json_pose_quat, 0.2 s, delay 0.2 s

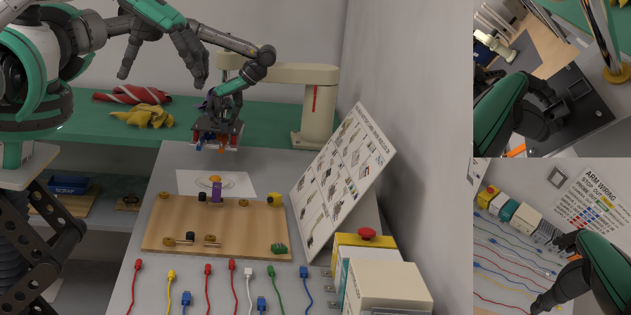R 393 -472 456, 0 0 -100, 100 0 0, 96, tips 15 -12 123, 21 106 124, 4 106 125, -13 107 122, -28 104 102. L 434 495 133, 0 -1 -100, 100 -5 0, 23, tips 14 -28 124, 23 -66 125, 6 -66 125, -10 -43 56, -22 -42 51. Base. Camera 566 -1638 713, -4 95 -31, 99 7 8
{"right": {"position": [0.393, -0.472, 0.456], "rotation": [0.001, 0.707, 0.707, 0.002], "gripper": 0.096, "thumb": [0.015, -0.012, 0.123], "index": [0.021, 0.106, 0.124], "middle": [0.004, 0.106, 0.125], "ring": [-0.013, 0.107, 0.122], "little": [-0.028, 0.104, 0.102]}, "left": {"position": [0.434, 0.495, 0.133], "rotation": [0.002, 0.725, 0.689, -0.002], "gripper": 0.023, "thumb": [0.014, -0.028, 0.124], "index": [0.023, -0.066, 0.125], "middle": [0.006, -0.066, 0.125], "ring": [-0.010, -0.043, 0.056], "little": [-0.022, -0.042, 0.051]}, "base": [0.000, 0.000, 0.000]}

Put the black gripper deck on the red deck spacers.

{"left": {"position": [0.434, 0.495, 0.135], "rotation": [0.002, 0.726, 0.688, -0.002], "gripper": 0.008, "thumb": [0.016, -0.060, 0.111], "index": [0.022, -0.051, 0.120], "middle": [0.005, -0.050, 0.118], "ring": [-0.010, -0.042, 0.056], "little": [-0.021, -0.042, 0.051]}}
